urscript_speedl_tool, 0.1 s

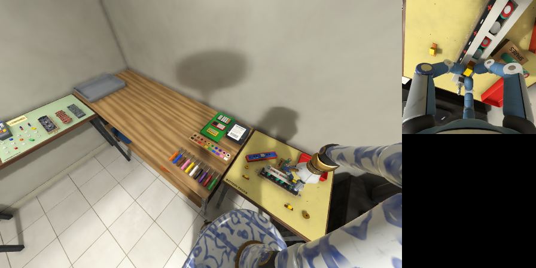R 447 643 232, 0 100 0, 60 0 80, 21, tips 0 -19 132, 16 9 132, -16 9 132. Base. Camera 1505, 0 77 63, 100 0 0

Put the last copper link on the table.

speedl(in_tool([0.000, 0.000, 0.000, 0.00, 0.00, 0.00]), a=5)
rq_move(234)
set_thumb([0.000, 0.000, 0.000])
set_index([0.000, 0.000, 0.000])
set_middle([0.000, 0.000, 0.000])
set_base([0.000, 0.000, 0.00])
